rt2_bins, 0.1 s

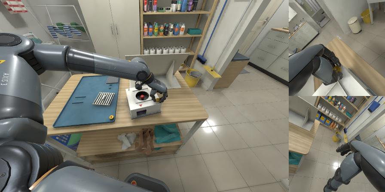R 379 -419 372, 1 0 -100, 100 0 1, 96, tips 17 -13 122, 29 106 123, 6 107 125, -18 107 121. L 506 39 106, 0 1 -100, -24 97 1, 15, tips 17 -31 123, 25 -61 124, 6 -63 124, -14 -43 56. Base. Head 15 45. Camera 128 20 512, 68 18 -71, 25 -97 0

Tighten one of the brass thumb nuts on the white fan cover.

0 128 128 128 128 128 128 0 128 128 128 128 128 128 128 128 128 128 128 128 127 128 128 128 129 110 252 127 137 131 129 124 129 128 123 130 128 128 128 128 128 128 128 128
